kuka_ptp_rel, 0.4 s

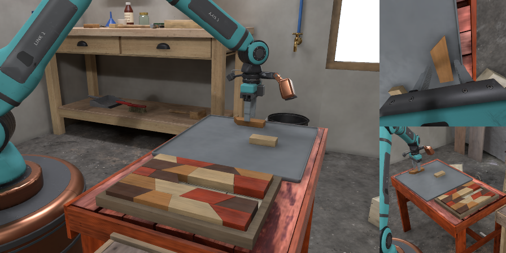R joints -40 33 92 0 54 43, 704 539 600, 0 0 -100, 6 100 0, 55. Camera 939 -603 926, -36 88 -30, 93 38 -1

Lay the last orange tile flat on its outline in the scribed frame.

PTP_REL {A1 0.01, A2 0.14, A3 0.07, A4 -0.01, A5 -0.13, A6 -0.01}
GRIP(44.0)
